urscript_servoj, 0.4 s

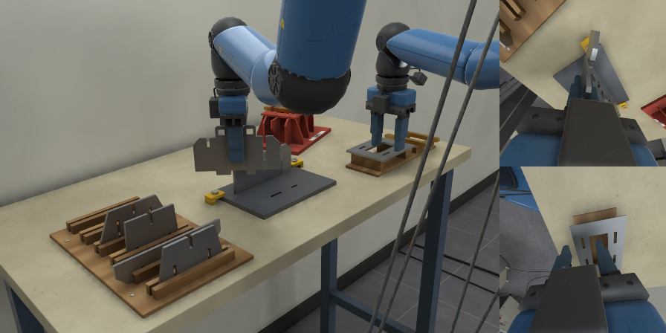R joints 16 -11 107 0 -96 -106, 359 -293 68, 0 0 -100, 100 0 0, 48. L joints -23 13 86 0 -99 68, 485 47 104, 0 0 -100, 71 -70 0, 9. Torso joints 845. Base. Camera -211 631 438, 70 -62 -37, -68 -74 -4
servoj([0.2709, -0.1865, 1.8599, 0.0007, -1.6712, -1.8435]) # right
rq_move(124) # right
servoj([-0.3961, 0.2320, 1.4963, -0.0023, -1.7323, 1.1911]) # left
rq_move(230) # left
set_torso([0.845])
set_base([0.000, 0.000, 0.0000])

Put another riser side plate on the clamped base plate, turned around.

servoj([0.2715, -0.1877, 1.8609, 0.0011, -1.6705, -1.8441]) # right
servoj([-0.5530, 0.2274, 1.4402, 0.0054, -1.6686, 1.8970]) # left
rq_move(254) # left
set_base([0.000, 0.000, 0.0003])
